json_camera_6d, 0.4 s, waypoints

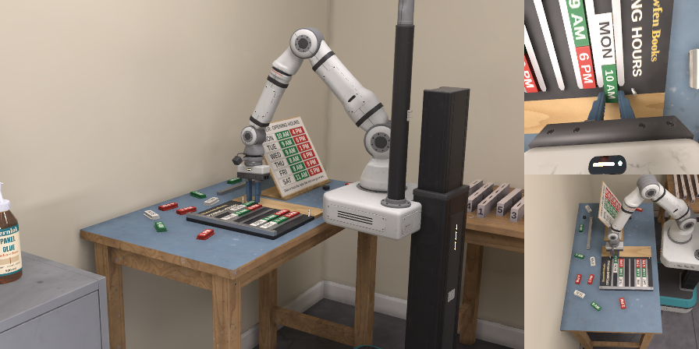R -31 86 2335, 0 99 14, -83 -8 56, 23. Base. Camera 669, 0 -97 -24
{"arm": {"position": [-0.031, 0.086, 2.335], "rotation": [-0.564, 0.112, -0.818, -0.826, -0.081, 0.558], "gripper": 0.023}, "base": [0.000, 0.000, 0.000]}

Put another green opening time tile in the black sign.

{"arm": {"position": [-0.048, 0.092, 2.308], "rotation": [-0.563, 0.109, -0.819, -0.826, -0.079, 0.557], "gripper": 0.000}, "base": [0.000, 0.000, 0.000]}
